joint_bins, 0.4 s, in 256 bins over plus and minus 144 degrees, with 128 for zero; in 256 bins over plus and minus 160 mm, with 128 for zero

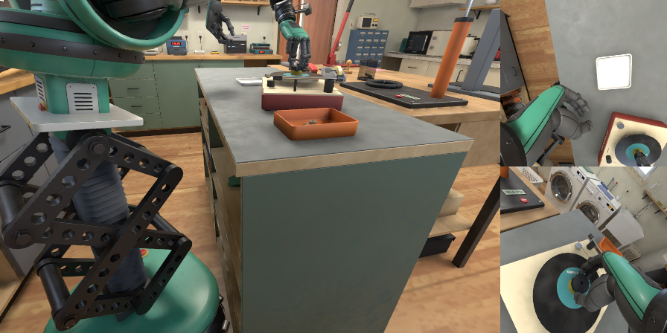R joints 114 10 -115 51 94 -114 144, 598 -179 968, 0 0 -100, -35 -93 0, 34, tips 13 22 124, 24 72 126, 5 70 126, -10 43 56, -22 42 51. L joints 131 37 -120 75 132 -79 119, 586 132 1051, 0 -82 -57, 0 -57 82, 14, tips 15 -32 125, 24 -61 125, 6 -61 125, -10 -40 66, -21 -39 60. Torso joints 212. Base. Camera -158 -677 1057, 65 60 -47, 69 -73 1

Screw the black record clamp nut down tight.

134 140 127 153 118 142 110 124 128 121 127 128 135 127 129 135 128 128 127 130 128 127 129 128 128 128 128 128 128 128 38 128 128 128 128 128 128 128 128 128 128 128 128 128 128 128 128 128 128 128
